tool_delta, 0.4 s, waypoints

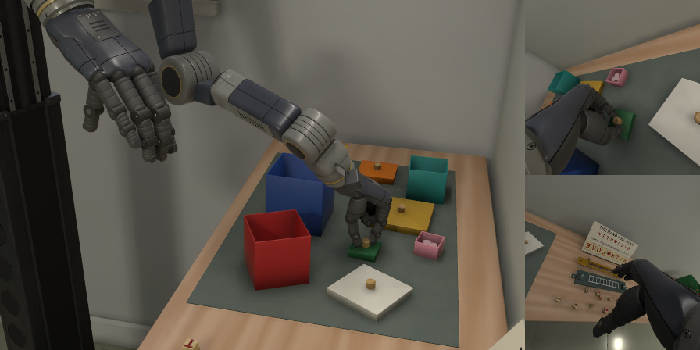R -151 268 670, 0 100 0, 82 0 -57, 96, tips 15 -12 123, 21 106 124, 4 106 125, -13 107 122, -28 104 102. L 186 594 988, 0 100 0, -93 0 -37, 6, tips 15 -30 125, 16 -59 127, 7 -44 75, -10 -40 66, -22 -39 60. Base. Camera 625, 0 43 90, 100 0 0

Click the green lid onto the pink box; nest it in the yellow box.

R500500500500500500500 L508479474500500503494t501489497i501509497m500500497r500500497l501500497 B500500500
